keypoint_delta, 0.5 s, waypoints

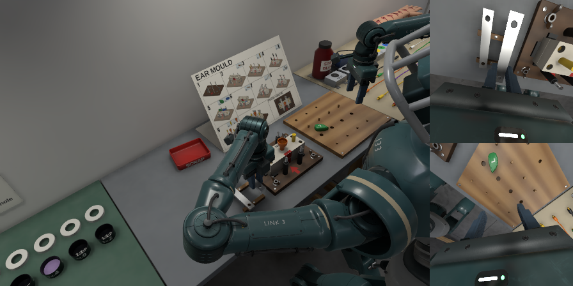R 415 607 855, 0 100 1, -6 -1 100, 66. L 51 694 571, 2 100 1, 80 -2 61, 19. Base. Camera 751, -7 67 73, 99 10 0

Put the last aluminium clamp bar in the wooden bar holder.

R500500500 L500551500484501488514500510 B500500500
